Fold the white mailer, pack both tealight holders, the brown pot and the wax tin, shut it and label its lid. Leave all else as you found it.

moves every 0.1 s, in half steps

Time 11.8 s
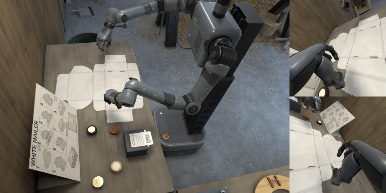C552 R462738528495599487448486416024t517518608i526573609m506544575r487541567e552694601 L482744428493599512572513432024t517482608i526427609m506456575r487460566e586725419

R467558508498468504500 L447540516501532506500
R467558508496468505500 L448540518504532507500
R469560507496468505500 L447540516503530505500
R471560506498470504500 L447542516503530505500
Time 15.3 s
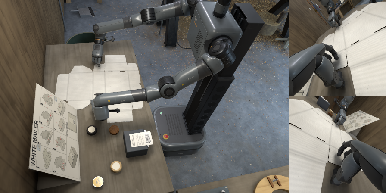C552 R450773532497598480486480403024t517518607i526574609m506544575r487541567e528689556 L462772435492598517538519410023t518481607i526426609m506456575r487460566e551700424

hold
hold
Lt498502502
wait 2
R499504498
Lt498503502
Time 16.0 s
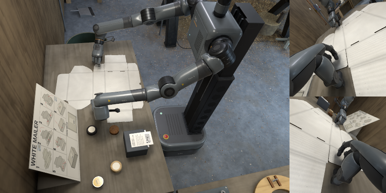C552 R450773532497598480486480403024t517518607i526574609m506544575r487541567e528689556 L462772435492598517538519410023t518481608i526426609m506456575r487460566e551700424

Re507516512
R497504499
hold
R497504499
Rt500500501 Lt497503501
hold
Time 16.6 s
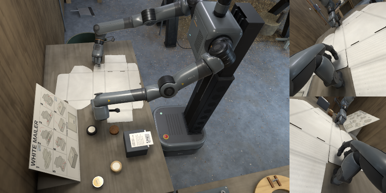C552 R450773532497598481486480403024t517519607i526574609m506544575r487541567e529691558 L462772435492598517538519410024t517481608i526426609m506456575r487460566e551700425

R499506498
hold
Lt498503502
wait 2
Re490486487 L503512501
R503506498 L505512501 B502500501
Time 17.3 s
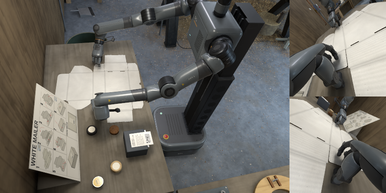C552 R450773532497598481486480403023t517519607i526574609m506544575r487541567e528689557 L462772435492598517538519410025t516482607i526426609m506456575r487460566e551701424

R508506498 L507512500 B504500501
R510506497t500499500 L509512499 B505500500
R508506498 L511512498 B505500500
R506506499t500499501 L509512499 B504500500
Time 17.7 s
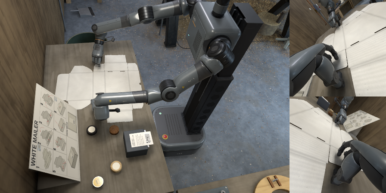C552 R450773532497598481486480403024t517519607i526574609m506544575r487541567e523683550 L462772435492598517538519409024t517482608i526426609m506456575r487460566e553705423

R503506498 L504512500
hold
Lt499502502
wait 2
R497502499500500500500 L497504499500500500500
